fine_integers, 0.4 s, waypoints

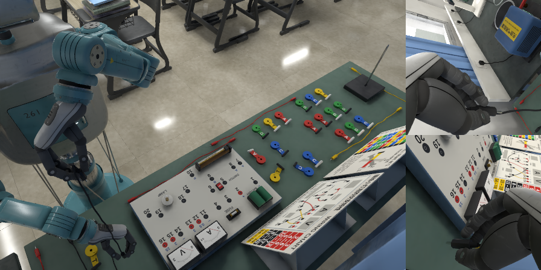R 594 -6 122, 45 -7 -89, 16 99 0, 14, tips 16 32 124, 24 61 125, 6 59 125. L 570 2 546, 45 5 -89, -9 100 0, 5, tips 16 -35 124, 24 -55 126, 7 -56 126. Base. Camera 963 14 1026, -52 38 -77, 59 81 1
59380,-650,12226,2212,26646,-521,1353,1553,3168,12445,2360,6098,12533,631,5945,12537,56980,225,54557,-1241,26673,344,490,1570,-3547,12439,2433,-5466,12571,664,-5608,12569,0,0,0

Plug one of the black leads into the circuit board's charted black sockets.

59381,-655,12236,2211,26639,-525,0,1555,3793,12449,2372,5545,12504,631,5293,12543,56975,219,54567,-1240,26671,343,0,1622,-4554,12136,2288,-4985,12373,624,-5086,12349,1,-1,0
